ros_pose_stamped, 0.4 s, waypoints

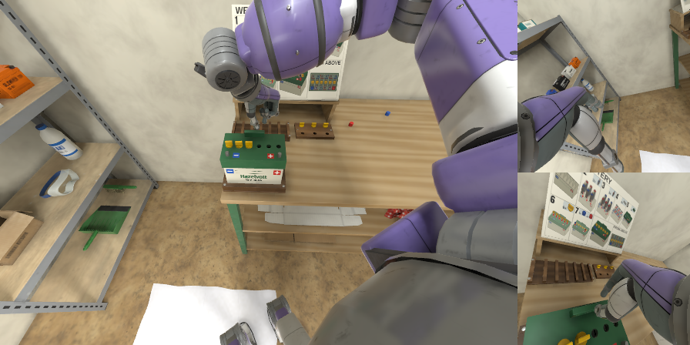R 485 -230 1052, 0 -3 -100, 36 -93 3, 8, tips 15 31 124, 15 63 125, 6 43 74, -10 40 66. L 331 398 1095, 0 0 -100, -100 0 0, 96, tips 15 12 123, 21 -106 124, 4 -106 125, -13 -107 122. Base. Head -27 53. Camera 121 -34 1371, 53 -28 -80, -46 -89 0
right_pose: {position: {x: 0.4855, y: -0.2304, z: 1.0517}, orientation: {x: 0.983, y: 0.182, z: 0.000, w: 0.014}}
right_gripper: {position: 0.0077}
right_thumb: {thumb_x: 0.0151, thumb_y: 0.0306, thumb_z: 0.1241}
right_index: {index_x: 0.0154, index_y: 0.0632, index_z: 0.1254}
right_middle: {middle_x: 0.0064, middle_y: 0.0433, middle_z: 0.0742}
right_ring: {ring_x: -0.0098, ring_y: 0.0404, ring_z: 0.0660}
left_pose: {position: {x: 0.3306, y: 0.3984, z: 1.0949}, orientation: {x: 0.707, y: -0.707, z: 0.001, w: 0.000}}
left_gripper: {position: 0.0960}
left_thumb: {thumb_x: 0.0151, thumb_y: 0.0120, thumb_z: 0.1231}
left_index: {index_x: 0.0211, index_y: -0.1057, index_z: 0.1242}
left_middle: {middle_x: 0.0040, middle_y: -0.1062, middle_z: 0.1253}
left_ring: {ring_x: -0.0125, ring_y: -0.1069, ring_z: 0.1215}
base: {forward: 0.0000, left: 0.0000, turn_left: 0.000}
head: {pan: -0.480, tilt: 0.931}

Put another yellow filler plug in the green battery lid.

right_pose: {position: {x: 0.5211, y: -0.3175, z: 1.0216}, orientation: {x: 0.954, y: 0.295, z: 0.010, w: 0.045}}
right_gripper: {position: 0.0078}
right_thumb: {thumb_x: 0.0155, thumb_y: 0.0300, thumb_z: 0.1243}
right_index: {index_x: 0.0147, index_y: 0.0631, index_z: 0.1253}
right_middle: {middle_x: 0.0065, middle_y: 0.0434, middle_z: 0.0747}
right_ring: {ring_x: -0.0098, ring_y: 0.0403, ring_z: 0.0657}
left_pose: {position: {x: 0.3308, y: 0.3982, z: 1.0952}, orientation: {x: 0.707, y: -0.707, z: 0.001, w: 0.000}}
head: {pan: -0.479, tilt: 0.930}
